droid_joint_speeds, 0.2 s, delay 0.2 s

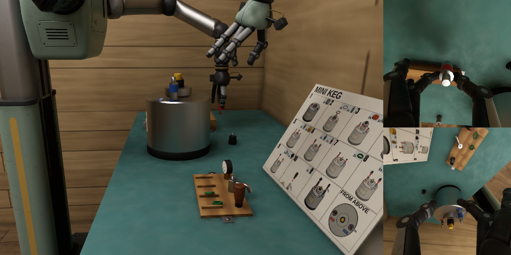R joints 127 37 -129 89 -69 46 -72, 549 -232 341, -17 27 -95, -85 -53 0, 39, tips 0 -29 145, 23 102 129, 0 27 147, -23 100 131. L joints 99 40 -124 83 -62 10 -133, 587 314 114, 1 0 -100, 6 -100 0, 20, tips 0 19 144, 23 -78 145, 0 -19 146, -23 -77 145. Torso joints 724. Base. Camera 355 -1030 388, 7 96 -28, 100 -7 0

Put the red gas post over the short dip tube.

[0.00, 0.00, 0.00, 0.00, 0.00, 0.00, 0.00, 0.70, 0.000, 0.000, 0.000, 0.000, 0.000, 0.000, 0.000, 0.000, 0.000, 0.000, 0.000, 0.000, 0.33, 0.04, 0.11, 0.65, -0.25, 0.03, 0.75, 0.96, 0.000, 0.000, 0.000, 0.000, 0.000, 0.000, 0.000, 0.000, 0.000, 0.000, 0.000, 0.000, 0.001, 0.000, 0.000, 0.00]
